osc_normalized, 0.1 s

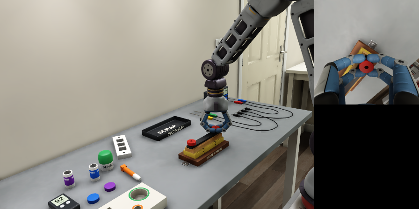R 716 -45 59, -1 0 -100, -81 -59 1, 2, tips 18 -10 127, 18 9 128, -18 8 127, -18 -9 128. Base. Camera 189 740 483, 70 -64 -30, -69 -72 -7

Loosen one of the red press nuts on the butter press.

[0.001, -0.002, -0.002, 0.006, -0.001, 0.331, 1.00, 0.000, -0.013, 0.008, 0.000, 0.020, 0.015, 0.000, 0.019, 0.014, 0.000, -0.017, 0.015, 0.000, 0.000, 0.000]
